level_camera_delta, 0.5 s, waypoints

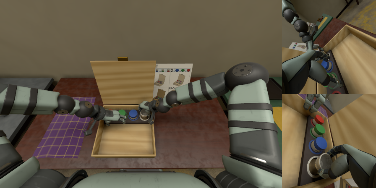R 23 607 312, -1 100 0, -75 -1 67, 45, tips 13 9 104, 20 67 105, 5 68 105, -8 35 47. L -135 554 218, 1 100 0, -98 1 -22, 73, tips 12 3 104, 19 -82 105, 5 -82 105, -8 -33 55. Base. Head 0 53. Camera 1492, 0 80 60, 100 0 0

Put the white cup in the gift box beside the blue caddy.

R503514501500500500486t500518498i499490499m500491498r500501500 L500500500500500500499t500500500i500500500m500500500r500500500 B500500500 E501500
